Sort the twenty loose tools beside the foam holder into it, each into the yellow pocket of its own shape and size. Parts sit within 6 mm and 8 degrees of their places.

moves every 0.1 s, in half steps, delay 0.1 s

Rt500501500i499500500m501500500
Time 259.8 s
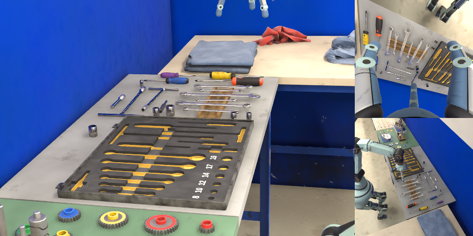C520 R554576703500600500463500407142t500418647i571541647m429541647e617504644

R498506494t500512500i490494500m510494500
R495516486
R490528475500504500500t500511500i491495500m509495500
R487542463500506500500t500507499i491495499m509495499
R482558449500510500500t500506500i491495500m509495500
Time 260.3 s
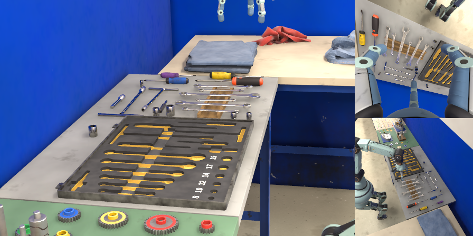C520 R552580699500600500462500408123t500431647i560535647m440535647e617503644

R478572435500514500500t500505500i491495500m509495500
R475580428500516500500t500506500i490494500m510494500
R473588424500518500500t500507500i490494500m510494500
R475592428498518501500t500508500i490494500m510494500
R477598431498518501500t500508500i490494500m510494500
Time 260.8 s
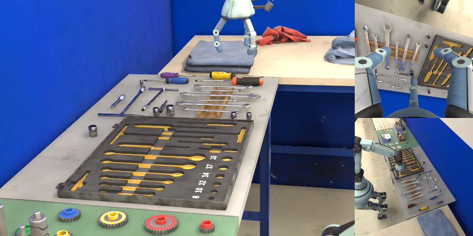C520 R546602681500600501449501414094t500441647i546526647m454526647e615504642

R481602443499518503500t500508500i490494500m510494500
R483608454500518500500t500508500i490494500m510494500
R489604466500518500500t500508500i489494500m511494500
R493594478498514501500t500511500i489494500m511494500
R498574489499510503500t500512500i489494500m511494500
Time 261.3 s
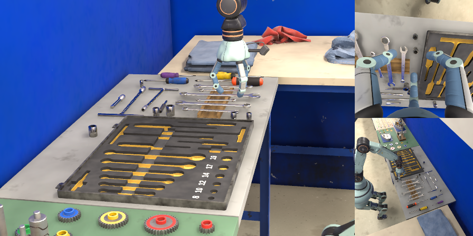C520 R541630668501600501435501424064t500453647i532518647m468518647e603509644

R499550496501508502500t500512500i489494500m511494500
R499526498t500512500i495497500m505497500
R502512499500502500500t500513500i495497500m505497500
Rt500513500i497498500m503498500
Rt500503499i493496498m507496498
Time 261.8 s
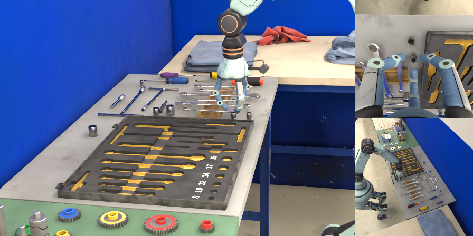C520 R541640667500600501431500427035t500472647i521512647m479512647e596513646

Rt500510495i484491492m516491492
Rt500504499i495497498m505497498
Rt500511497i491495496m509495496
Rt500512496i490494494m510494494
Rt500498502i508504503m492504503
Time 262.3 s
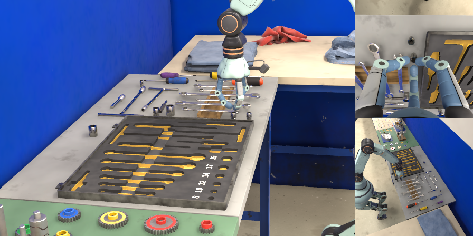C520 R541640667500600501431500427010t500483644i509505643m491505643e596513646

R498508501i511506505m489506505
R497520502
R497528502
R498526501t500500501i500501501m500501501
R500520500t500505500i496498500m504498500
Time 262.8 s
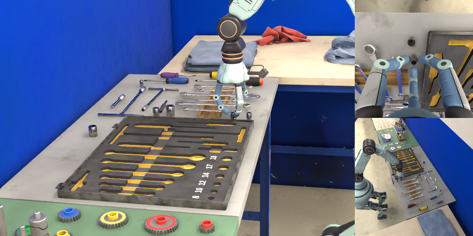C520 R540644667500600501432500427025t500480646i518510647m482510647e594515647

hold
R500504500t500506500i495497500m505497500
Rt500505500i496497500m504497500
R500500500t500501500i499500500m501500500
Rt500504498i494497497m506497497
Rt500508495i489494493m511494493
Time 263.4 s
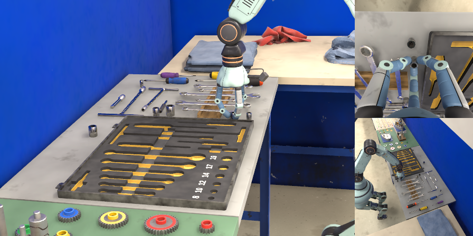C520 R540646667500600501432500427015t500485647i514508647m486508647e592516648

R500492500t500511494i486492491m514492491
R500476500m513492492
R498458489i487493493
R495444472
R491446441
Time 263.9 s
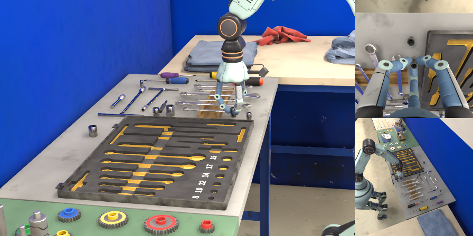C520 R540641666500600501431500427012t500486646i513507646m488507646e595514647

R484458409
R479476388
R478490379
R479498377
R479502377
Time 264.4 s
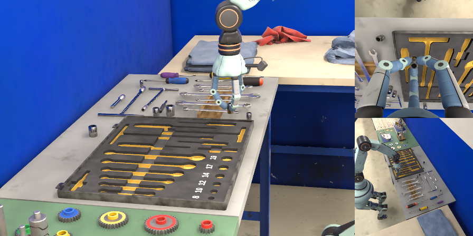C520 R536631642500600501432501427013t500486646i513507646m488507646e599510637

R478502379
R479500377
R478500375
R479502377
R478502375
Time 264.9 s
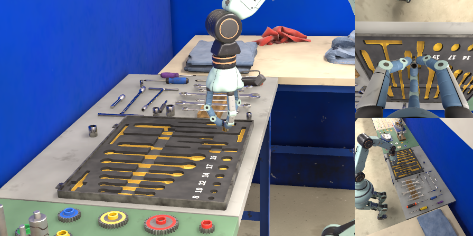C520 R530631608500600501431501427013t500486646i513507646m488507646e594513626

R478500379
R478502375
R478506379
R478514386
R482522403
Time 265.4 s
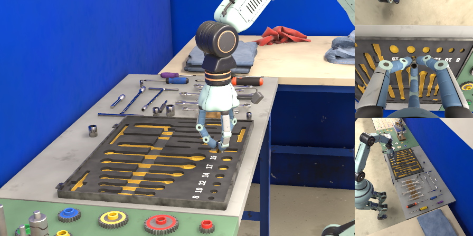C520 R524632574500600501431501427012t500486646i513507646m488507646e585521611

R488528429
R494532463
R497524485
hold
R500502500498500501500
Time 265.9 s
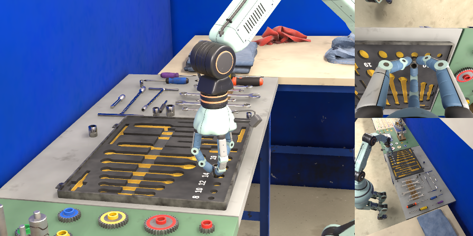C520 R521638558500600501431501427012t500486646i513507646m488507646e580529601

Rm511492493
hold
R500506500
R501514502
R501522502
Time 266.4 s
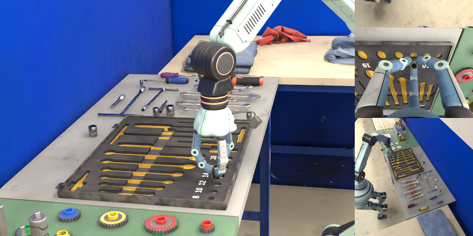C520 R521639557500600500431500427013t500486646i513507646m488507646e580529601

R500524500i487494493m511492494
R500520500t500504498i494497497m505496497
R500512500t500499500i501500500m499500500
Rt500498500i502501500m498501500
R500502500t500496500i504502500m497502500
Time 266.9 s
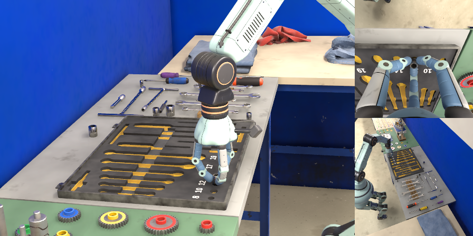C520 R521645558500600500431500427015t500485646i514507646m486508646e578531600

Rt500493500i505503500m495503500
Ri505503500m495503500
Ri503502500
hold
R500492500
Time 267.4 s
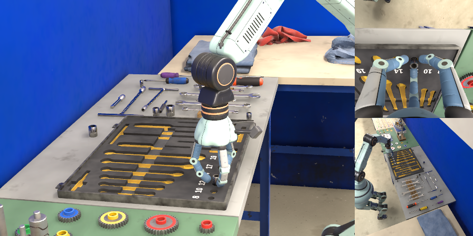C520 R521645558500600500431500427028t500478646i519510646m481511646e578531600

R500478500t500501500
R502466511t500502499i498499499m502499499
R508458526t500506498i493496497m507496497
R518464558t500502499i498499499m502499499
R526480591t500504499i494497498m506497498
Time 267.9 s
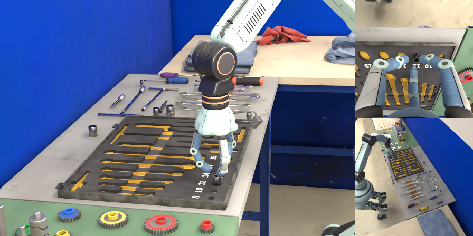C520 R522638560499600500431500427025t500480646i518510645m482510645e581527603

R529492611t500497501i503502502m497502502
R532496618t500501500i498499500m502499500
R534500617t500497501i503502502m497502502
R534500617t500503500i497498499m503498499
R533500620t500507497i492495496m508495496
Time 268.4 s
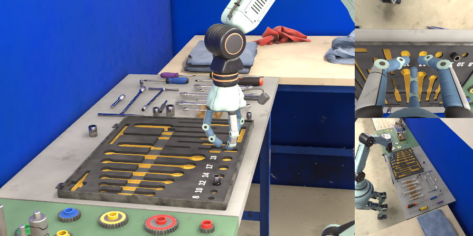C520 R530635589499600499431499427020t500481645i515509645m485509645e589516619

R533500620t500501500i498499500m502499500
R532500618t500497501i503502502m497502502
R532500618i506504503
R533500620
R533500620
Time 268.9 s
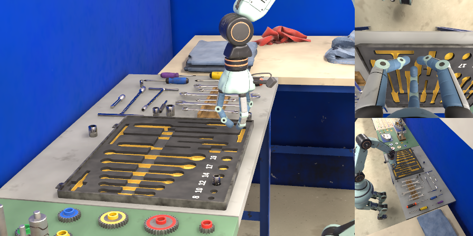C520 R539635622499600499431499427020t500481646i515508646m485509646e599510632

R532502618
R532502621
R529506613
R525510601
R519516574
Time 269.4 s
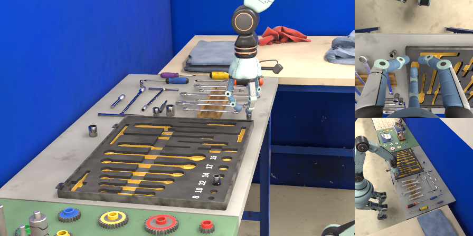C520 R549636654499600499431499427023t500480646i517510646m484510646e604508641

R512520545
R505516521
R501506509
hold
hold
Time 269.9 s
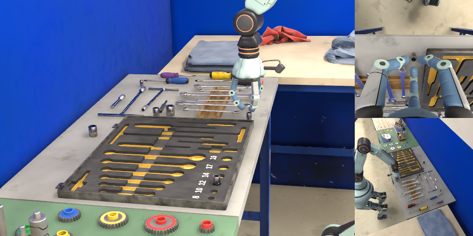C520 R552640666500600500432500427023t500480646i517510646m484510646e602510645

R499502498
R499514498
R499526498
R500528500
R500524500t500504500i496498500m504498500
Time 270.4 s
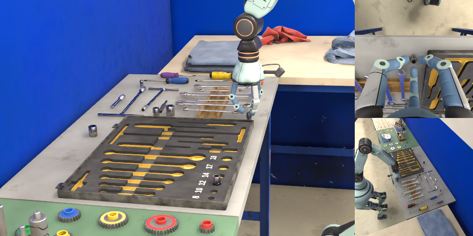C520 R551643666500600500432500427023t500480646i517510646m484510646e600511646

R500516500
R500506500t500504500i496498500m504497500
Rt500504500i496498500m504497500
Rt500504500i496498500m504497500
Rt500502500i496497500m502499500
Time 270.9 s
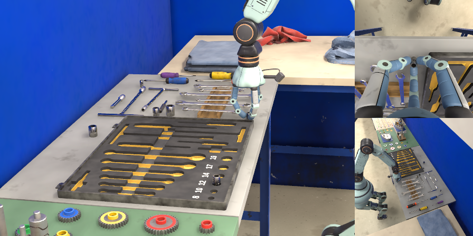C520 R551646666500600500431500427013t500485646i512508647m488507647e598512647

Rt500503498i496497497m505497497
R500498500t500507496i491494494m510494494
R500488500t500510494i487492491m514492491
R501472497t500510495
R496454483500502500500i488493493
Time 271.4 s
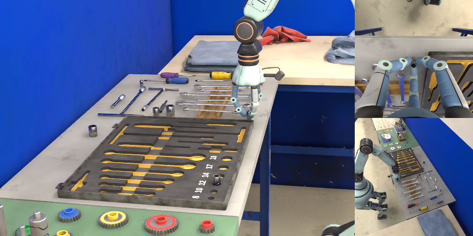C520 R552644666500600500431500427010t500486646i511507646m489506646e598512647

R491442465500504500500
R481450433500508500500
R472464403500512500500
R467480387499514498500
R466494383497514499500
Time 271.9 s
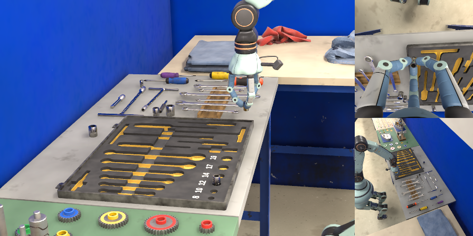C520 R546632645500600501425501433010t500486646i511507646m489506646e606507638

R469500383498514501500
R467500380498516501500
R467500380498516501500
R466502383497514499500
R467502380497514499500
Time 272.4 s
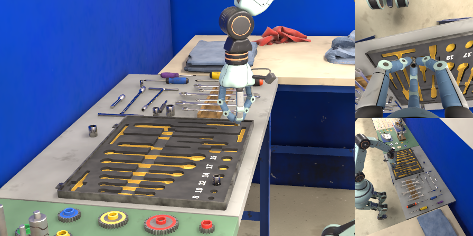C520 R538631616500600501417500444010t500486646i511507646m489506646e601509631

R467502380498516501500
R466502383498516501500i489492493m513494493
R467502384497514499500
R466502383497514499500
R468502382498514501500
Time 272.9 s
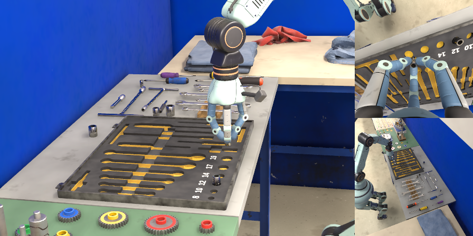C520 R529632584500600500410500456010t500486646i511506646m489506646e590516618

R468504382498514501500
R467508384498516501500
R471518397498514501500
R477526416498510501500
R486528447498508501500
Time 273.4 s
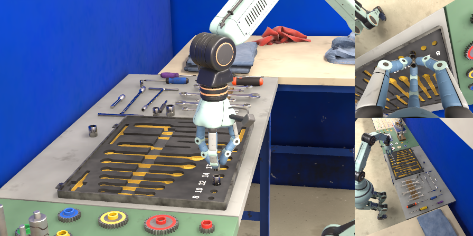C520 R521634554500600501405500468010t500486646i511506646m489506646e581528601

R492528474498506501500
R496518491
hold
hold
hold
R501510502
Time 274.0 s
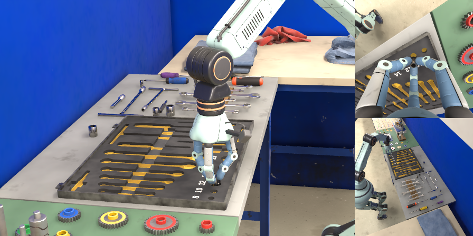C520 R519639548500600500404500471010t500486646i511506646m489506646e578534596

R501520502
R501524502
R500522500t500507497i492494495m509495495
R500516500t500502499i497498498m503498498
R500510500t500499500i501501500m499501500
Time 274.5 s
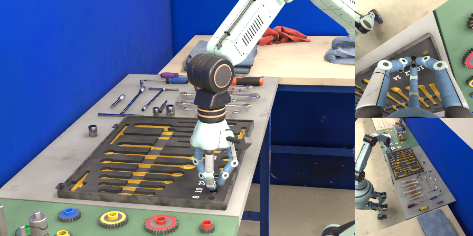C520 R519643548500600500404500471010t500486646i511506646m489506646e577535595

Rt500497500i503502500m497502500
Rt500495500i504502500m496503500
Rt500494500i506503500m493504500
Rt500496500m495503500
R500498500
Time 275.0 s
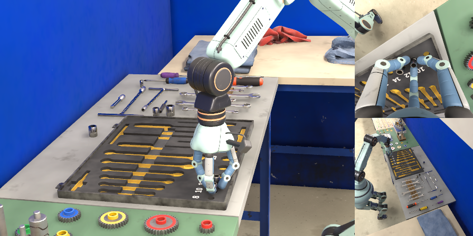C520 R519645548500600500404500471020t500481646i515509646m485509646e576536595

R500484500
R502470506t500495501i504502501m496503501
R505462533
R508460565500502500500m496502500
R513472598i502501500m498501500
